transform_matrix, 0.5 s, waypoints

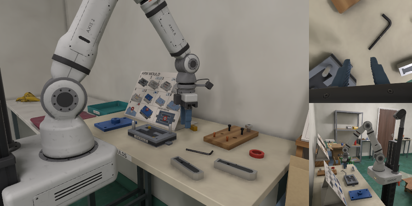R 445 -153 99, 0 1 -100, -58 -82 0, 37. Camera -190 -587 344, 71 67 -21, 68 -73 -2
matrix: 0.817 -0.577 -0.002 0.445 -0.577 -0.817 0.006 -0.153 -0.005 -0.004 -1.000 0.099; gripper: 0.037

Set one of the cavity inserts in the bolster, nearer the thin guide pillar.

matrix: 0.376 -0.927 -0.005 0.416 -0.927 -0.376 0.000 -0.275 -0.002 0.005 -1.000 0.099; gripper: 0.049
